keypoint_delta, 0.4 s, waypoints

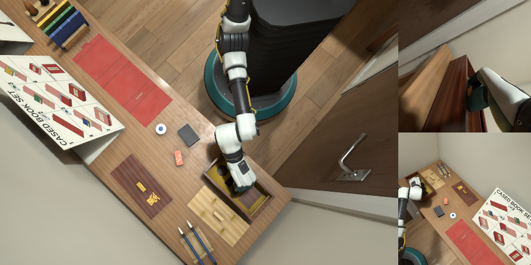R 144 1050 -26, -13 85 -51, 68 -30 -67, 7, tips 15 31 124, 16 60 126, 7 45 63, -10 43 56, -22 42 51. Base. Camera 1084, 0 99 16, 100 0 0

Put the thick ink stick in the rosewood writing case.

R517501485470501526463514534t503516495i502483493r500500500l501499500 B500500500
